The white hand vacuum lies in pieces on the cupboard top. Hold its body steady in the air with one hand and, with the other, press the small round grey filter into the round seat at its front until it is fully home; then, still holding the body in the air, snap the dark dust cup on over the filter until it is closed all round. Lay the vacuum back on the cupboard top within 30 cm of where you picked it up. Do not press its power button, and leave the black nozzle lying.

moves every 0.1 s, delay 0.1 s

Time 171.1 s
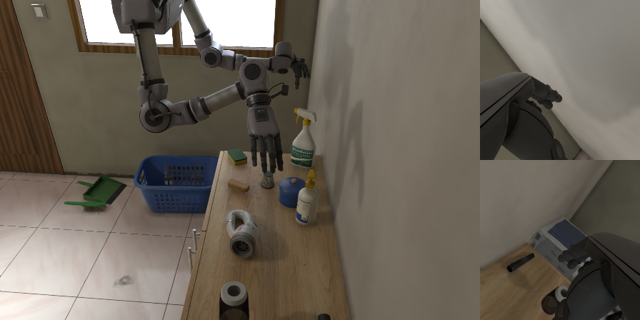C534 R523638462509599494515492401096t515488623i526605624m505606625r484606622l460602603e441627499 L575670680522597505451516415096t515512623i526395624m505394625r484394622l460398603e470628648

hold
B497504503
B491515512
B482529522
B475539530
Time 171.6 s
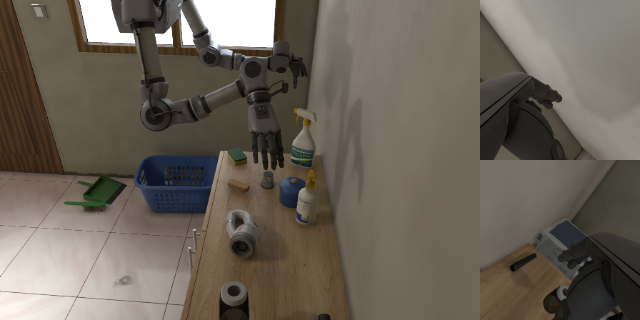C534 R524638467509599494517492402096t515488623i526605624m505606625r484606622l460602603e441627502 L571670686522597506452516413096t515512623i526395624m505394625r484394622l460398603e468628651

B473541532
B477536528
B485525519
B494510508
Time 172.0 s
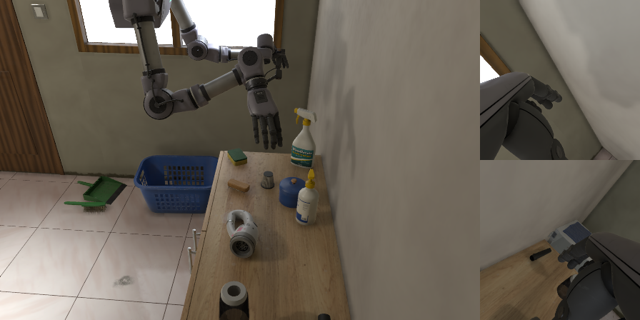C534 R524638494509599495525492404096t515488623i526605624m505606625r484606622l460602603e439627520 L552670716521597508460516410096t515512623i526395624m505394625r484394622l460398603e453628671

hold
hold
hold
hold
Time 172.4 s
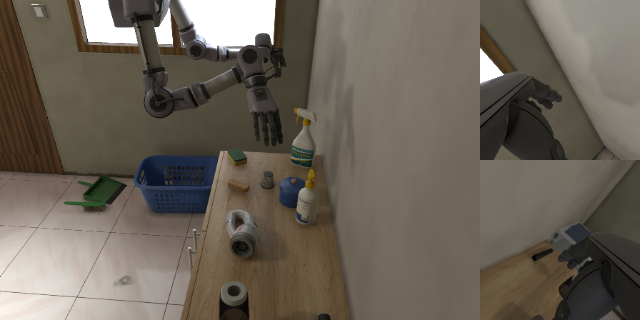C534 R524638495510599495526492404096t515488623i526605624m505606625r484606622l460602603e438627523 L551670717521597508461516409096t515512623i526395624m505394625r484394622l460398603e451628674

hold
R500501500 L500501500
R500506500e500505500 L500505500e500505500
R500513500e500514500 L500513500e500514500
R500521500e500521500 L500522500e500521500
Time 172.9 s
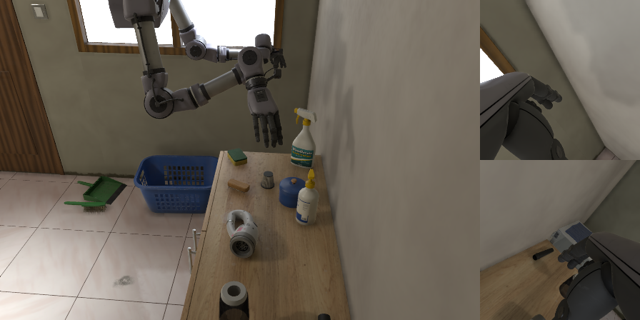C534 R524640495510599495526492404096t515488623i526605624m505606625r484606622l460602603e438628523 L551672717521597508461516409096t515512623i526395624m505394625r484394622l460398603e451628674

R500526500e499523501 L500527500e500523500
R500526500e498522501 L500525500e500522500
R500523500e499521501 L500522500e500521500
R500522500e500521500 L500522500e500521500
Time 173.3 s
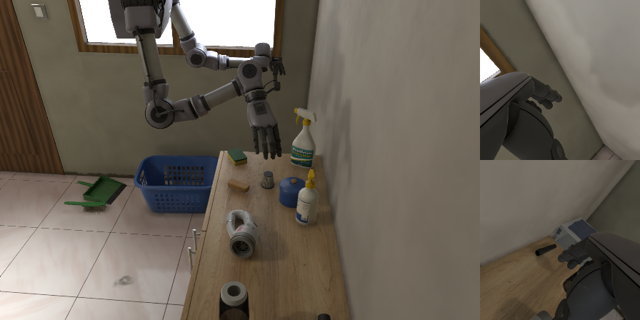C534 R524650495510599495526492404096t515488623i526605624m505606625r484606622l460602603e438637523 L551682718521597508461516409096t515512623i526395624m505394625r484394622l460398603e451637674

R500518500e501521499 L500518500e500521500
R500511500e503517498 L500511500e500518500
R500502500
hold
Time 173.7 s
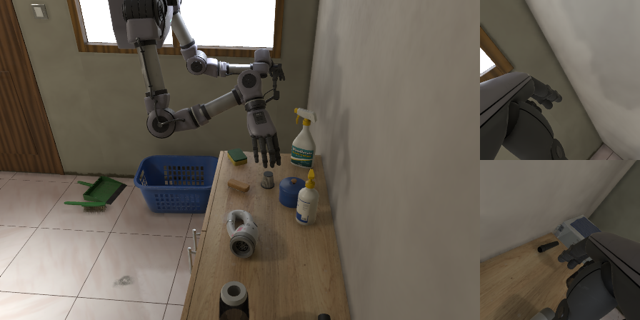C534 R524657495510599495526492404096t515488623i526605624m505606625r484606622l460602603e438645523 L551689717521597508461516409096t515512623i526395624m505394625r484394622l460398603e451646674

hold
hold
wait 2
Rr501490501l500498501
Rr504458494l505476507
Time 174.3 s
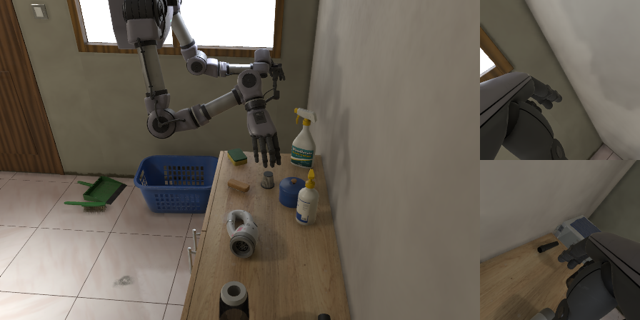C534 R524656495510599495526492404096t515488623i526605624m505606625r484604622l460602603e438645523 L551688718521597508461516409096t515512623i526395624m505394625r484394622l460398603e451646674

Rr505437467l511447495
Rr504449447l512440467
Rr501477457l507461454
Rr500496479l502489466
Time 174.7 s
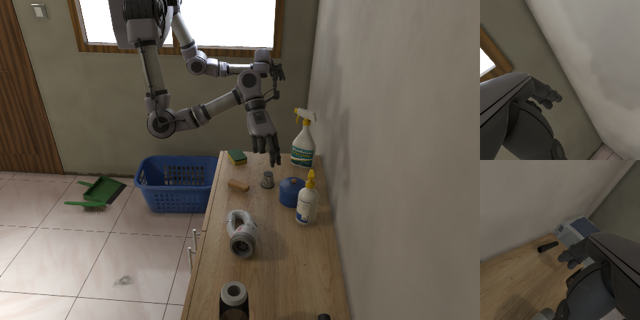C534 R524656495510599495526492404096t515488623i526605624m505606625r489540581l473540587e438645523 L551689718521597508461516409096t515512623i526395624m505394625r484394622l460398603e451646674

Rr500499493l499501485
Rr500500495l500501494
R500505505501499499500t500503501i500497501m500496500l500500496 L498500494500502500500
R500513513502497498500t500507501i499493501m500493500 L495500485500506499500
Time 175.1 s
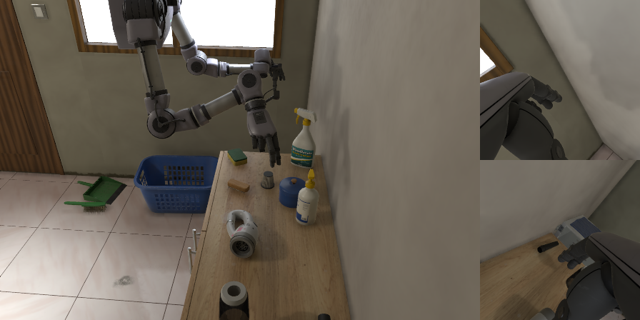C534 R524657496510599495526493404096t515488623i526605625m505606625r489540567l473537561e438646523 L551688717521597508460516410096t515512623i526395624m505394625r484394622l460398603e450646673

R499522521504494496500t500510501i499490501m500490500 L492501479501511498500
R499528526506491493500t500511501i499490500m500489500 L492501479502515498500
R499530528508490491500t500510500i499490500m500489500 L492501478502518498500
R499531529508489490500t500511500i499490500m500489500 L492501478501520497500
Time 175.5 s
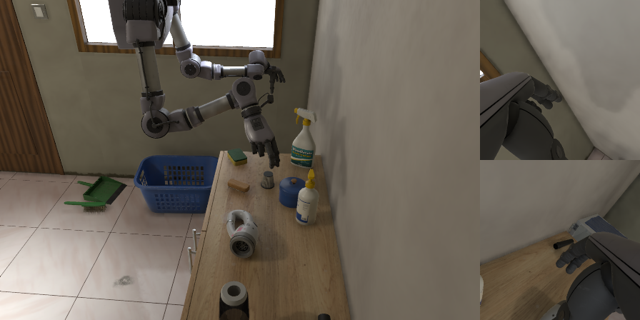C534 R524667506518598505537497407076t515501625i525592626m505592625r489540567l473537560e429649530 L548689708525597505443519420096t515512623i526395624m505394625r484394622l460398603e441649670

R500532529508488490500t500504500i500499500m500498500r500500499 L492501477501520497500
R499533529509488490500t500516500i500493500m500492499r500500498l500500498 L492501478501519497500
R500533528509488490500t500502500i500499500m500498500r500501500l500500499 L493501477501519497500
R500534529509488490500t500501500i500497500m500497500 L492501476502519498500
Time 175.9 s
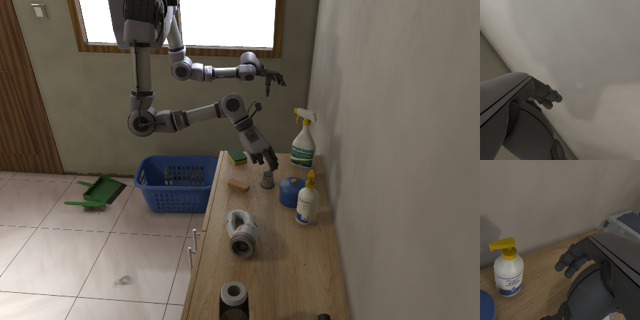C534 R524679517528594518550502413058t515512625i524585626m505585625r489540565l473537559e419650535 L545689699529596500426523437096t515512623i526395624m505394625r484394622l460398603e434651669

R500534530508489490500r500500501l500500501 L491500475502519498500
R500534530508489491500 L492500475501519497500
R500535530508488491500 L492501474501519497500
R500536531509488490500 L491501473501519498500
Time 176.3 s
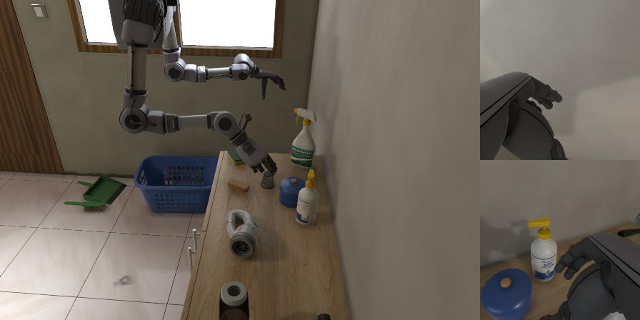C534 R525693530536587534564504423060t515510625i524585626m505584625r489540566l473537559e410650541 L542689688532595494412527461096t515512623i526395624m505394625r484394622l460398603e426652666

R499536531509488490500 L491501472501519498500
R500536532509489490500 L490501471501520498500
R500535532508489491500 L490501469501520497500
R500532532507489491500 L490501469501519498500
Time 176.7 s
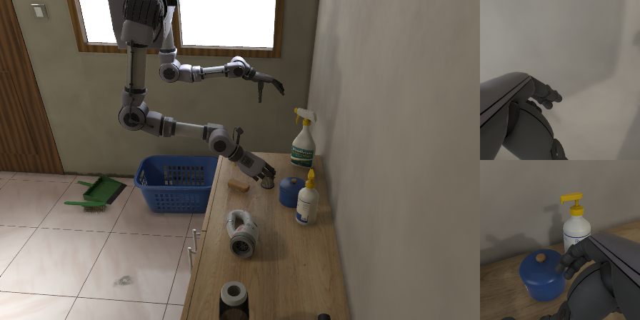C534 R524708544540576551576503435060t515509625i524585626m505584625r489540566l473537560e408650546 L538689676532594488406531487096t515512623i526395624m505394625r484394622l460398603e421652664

R501526529507490492500 L491501471501517498500
R503519524506493494500 L492501476500514498500
R503511515503496496500 L495501484500509499500
R502505507 L498501493
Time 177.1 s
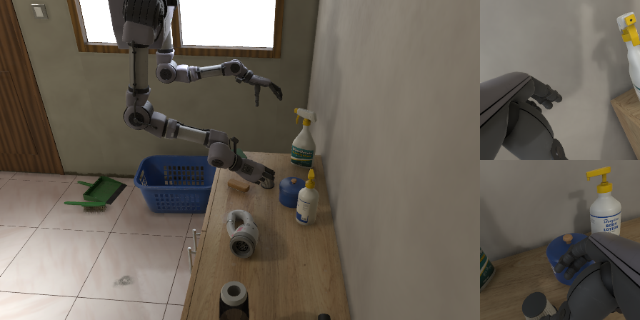C534 R525717556541567562583500445060t515509625i524585626m505584625r489540566l473537560e411651550 L534690664532593482406534509096t515512623i526395624m505394625r484394622l460398603e418652661

R500501502500499500500
R500500500
L500500501
hold
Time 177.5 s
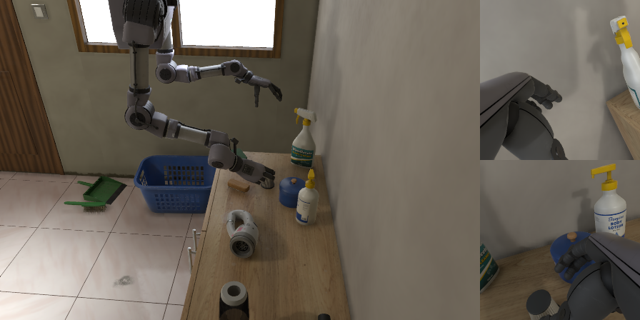C534 R525718557540567562584499446060t515509625i524585626m505584625r489540566l473537560e412651550 L534690663532593481407534510096t515512623i526395624m505394625r484394622l460398603e417652661

hold
R503511505
R507522510
R511526516
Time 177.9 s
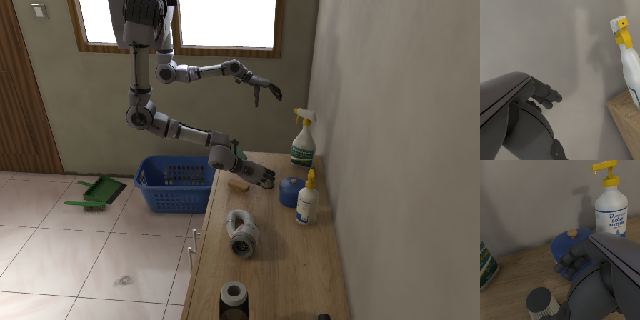C534 R526721558540567562584500446060t515509625i524585626m505584625r489540566l473537560e413651550 L534690663532593481407534510096t515512623i526395624m505394625r484394622l460398603e418652661

R511523517
R509518515
R507512511
R504506505
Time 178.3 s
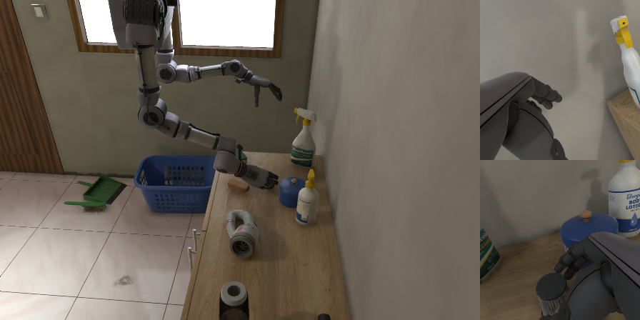C534 R530729565541567562584499446060t515509625i524585626m505584625r489540566l473537560e423652554 L534690664532593481407534510096t515512623i526395624m505394625r484394622l460398603e418652661

hold
R500501500
hold
hold
Rm500498500
